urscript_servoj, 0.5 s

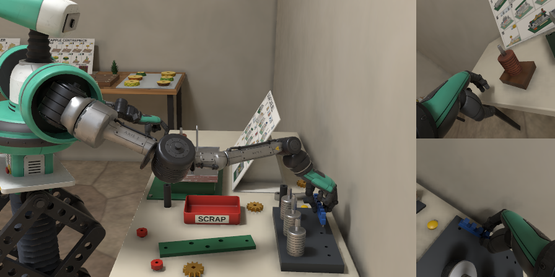R joints 60 40 -39 50 32 -59 38, 665 -483 71, 1 0 -100, 82 -57 0, 7, tips 15 36 124, 24 58 126, 7 58 125, -10 43 56, -22 42 51. L joints 28 69 -43 100 26 -31 51, 563 358 51, 29 -1 -96, -96 0 -29, 43, tips 15 -17 125, 24 -76 125, 7 -76 125, -10 -40 66, -21 -39 60. Torso joints 264. Base. Camera -229 -1325 692, 50 81 -33, 85 -52 0
servoj([1.0400, 0.7012, -0.6782, 0.8670, 0.5572, -1.0295, 0.6634]) # right
rq_move(236) # right
set_thumb([0.015, 0.036, 0.124]) # right
set_index([0.024, 0.058, 0.126]) # right
set_middle([0.007, 0.058, 0.125]) # right
set_ring([-0.010, 0.043, 0.056]) # right
set_little([-0.022, 0.042, 0.051]) # right
servoj([0.4972, 1.1965, -0.7486, 1.7515, 0.4621, -0.5395, 0.8975]) # left
rq_move(139) # left
set_thumb([0.015, -0.017, 0.125]) # left
set_index([0.024, -0.076, 0.125]) # left
set_middle([0.007, -0.076, 0.125]) # left
set_ring([-0.010, -0.040, 0.066]) # left
set_little([-0.021, -0.039, 0.060]) # left
set_torso([0.264])
set_base([0.000, 0.000, 0.0000])

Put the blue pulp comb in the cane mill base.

servoj([1.0594, 0.8273, -0.6139, 1.1811, 0.5985, -1.3060, 0.6981]) # right
rq_move(255) # right
set_thumb([0.017, 0.053, 0.118]) # right
set_index([0.022, 0.048, 0.122]) # right
set_middle([0.006, 0.051, 0.122]) # right
servoj([0.4962, 1.1973, -0.7480, 1.7529, 0.4606, -0.5400, 0.8990]) # left
set_ring([-0.010, -0.040, 0.067]) # left
set_base([0.000, 0.000, -0.0001])
